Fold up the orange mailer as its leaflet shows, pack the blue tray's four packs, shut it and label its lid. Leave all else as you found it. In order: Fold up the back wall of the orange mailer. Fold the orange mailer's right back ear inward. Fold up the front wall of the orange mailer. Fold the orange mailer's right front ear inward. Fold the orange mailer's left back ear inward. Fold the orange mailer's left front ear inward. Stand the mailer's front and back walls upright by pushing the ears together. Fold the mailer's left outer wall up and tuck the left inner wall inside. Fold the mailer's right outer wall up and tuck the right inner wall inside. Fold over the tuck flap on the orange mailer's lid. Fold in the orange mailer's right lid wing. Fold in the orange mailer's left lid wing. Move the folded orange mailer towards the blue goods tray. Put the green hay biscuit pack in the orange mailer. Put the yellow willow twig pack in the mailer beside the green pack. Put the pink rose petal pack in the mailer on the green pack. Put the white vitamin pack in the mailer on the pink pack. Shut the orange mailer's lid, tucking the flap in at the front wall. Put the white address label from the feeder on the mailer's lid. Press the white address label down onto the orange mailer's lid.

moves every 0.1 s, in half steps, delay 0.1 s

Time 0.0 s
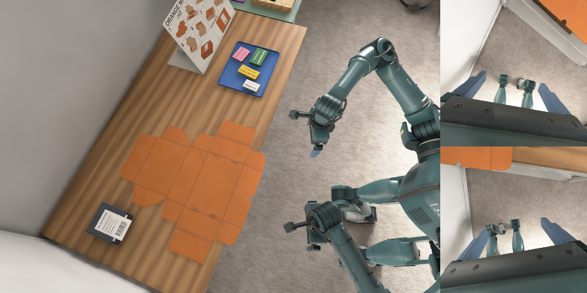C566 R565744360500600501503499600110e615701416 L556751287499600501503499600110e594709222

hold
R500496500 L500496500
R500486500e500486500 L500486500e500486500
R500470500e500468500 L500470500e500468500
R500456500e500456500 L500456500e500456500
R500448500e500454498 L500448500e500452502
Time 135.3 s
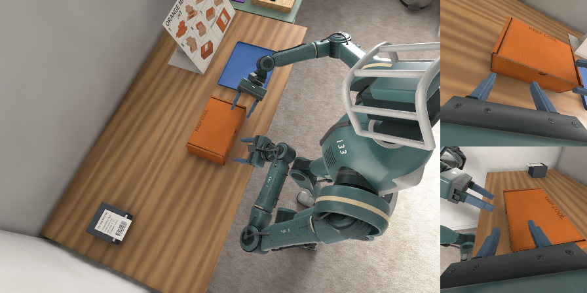C566 R504768401453545424412480543057e604741461 L501773364429561536531482593073e515756278

R490482507503504494500 L436476405542482496500e532460356
R487486507504504493494 L434478407541482498495e538448362
R485492507508502491500 L433482405541482498500e544438373
R482492510510502490494 L429486407541482498494e549430386
R479496510511504488500 L425490408541482498500e549430406
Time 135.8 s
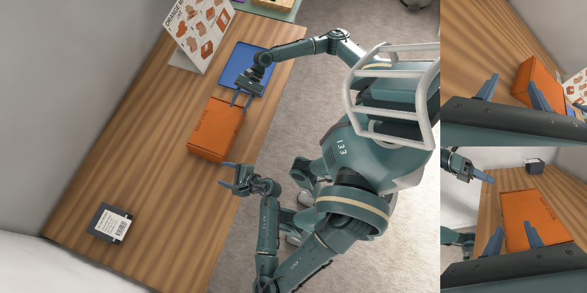C566 R501764403454553428412483544038e599736462 L481767336423546545514444581056e526741236

R476496510512506487493 L422494411541482498495e545434427
R473500513514506486500 L419498414541482498500e538444445
R472498515514506486494 L415500418541484498494
R473502513514504486500 L411502423540484499500
R473502513515504484494 L409502427538484498496
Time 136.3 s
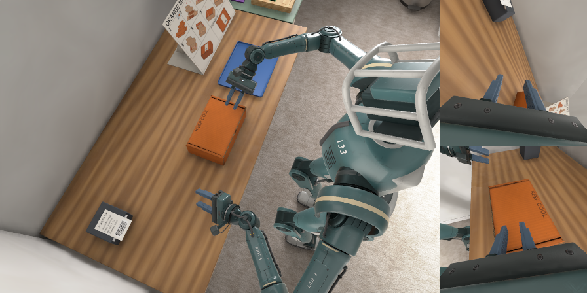C566 R495763406458565437412488547025e592732461 L462766315418532547503420559045e534729223

R472504515515506481500 L405504434537484496500e520532500
R471502513515506481494 L398506438535484498496e524568515
R472502512515506484500 L397514443534486496500e522592532
R473500513515506484495 L393514447532486498496e508594549
R473502516515506484500 L393516453530486498500e491586564
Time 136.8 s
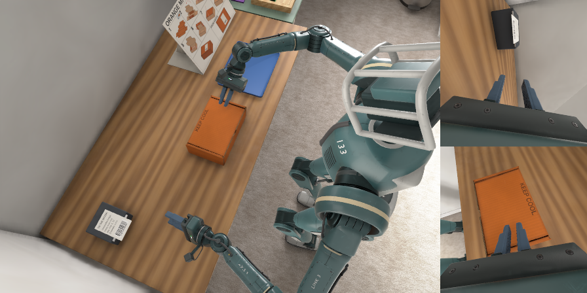C566 R487764410467580450414496550006e577726457 L433769297412518543494404528033e540744228

R472500515515504484494 L392514457530486498495e473570574
R475498512514504486500 L392514457531486499500
R478498512512504487500 L397512460530488498500
R486498509508504491500 L436508477518492498500
L474500495
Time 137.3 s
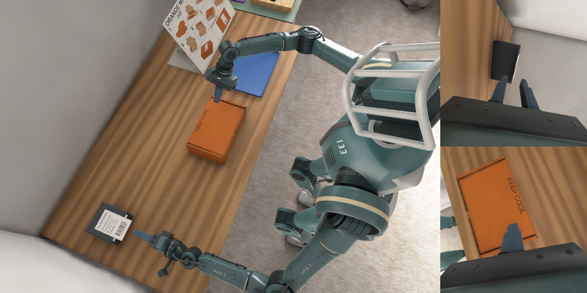C566 R481764414476589461415500553000e568722452 L409773285408510538491401504028e532754243

hold
hold
hold
hold
L500498503
L500498503
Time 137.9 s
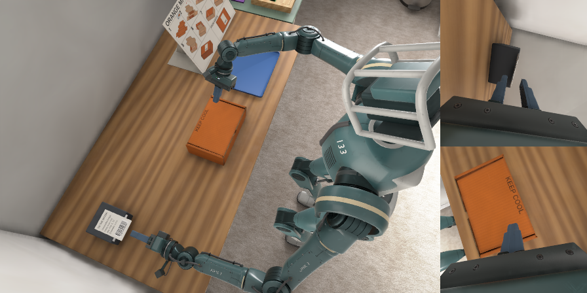C566 R481763414476589461415500553000e567721451 L407773286408510537491400503028e530755245

hold
hold
hold
L482500507
L464500515
L455500521
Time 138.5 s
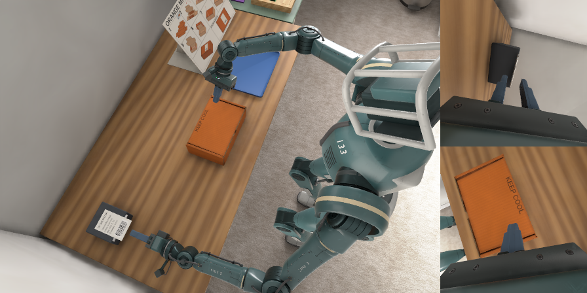C566 R481763414476589461415500553000e567721451 L406772286408510537491400503028e529754246

L461502518
L475500512
hold
hold
L501500499500500500472
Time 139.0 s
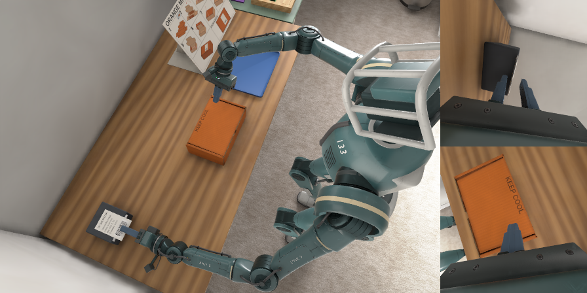C566 R481763414476589461415500553000e567721451 L398772290408510537491400503028e521752253

hold
L500500500
hold
hold
hold
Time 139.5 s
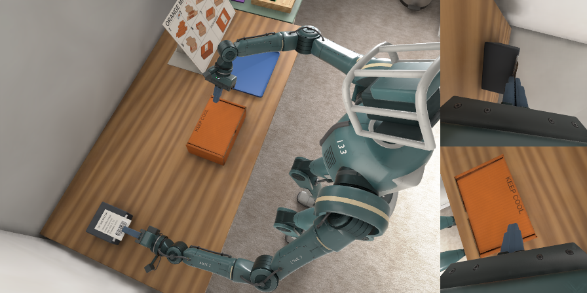C566 R481763414476589461415500553000e567721451 L398772290408510537491400503000e521752253

hold
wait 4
L501500499
hold
hold
L514486491
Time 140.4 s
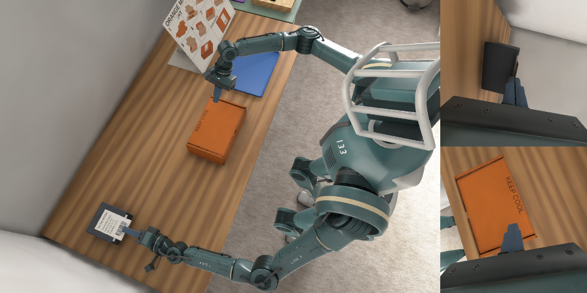C566 R481763414476589461415500553000e567721451 L398772290408510537491400503000e521752253

L529468487
L548456491
L557452510
R500502500 L565454543e539506462
L569456572e534518485
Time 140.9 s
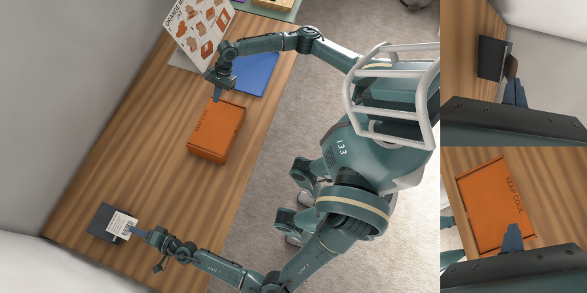C566 R481764414476589461415500553000e567721451 L410762292407510537491400503000e530751240

L573462592
L568464596
L569470599500502500500
L569472599e503530531
L570476598e501530537
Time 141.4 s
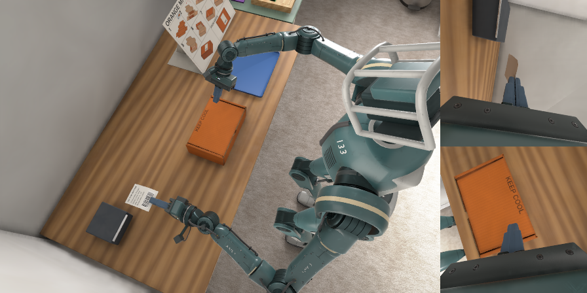C566 R481764414476589461415500553000e567721451 L427754314408510537491401503000e534757243

L570476595499500499500
L573474595
L574474593e501534562
L576476595e500532566
R499500499 L573474595e499530576
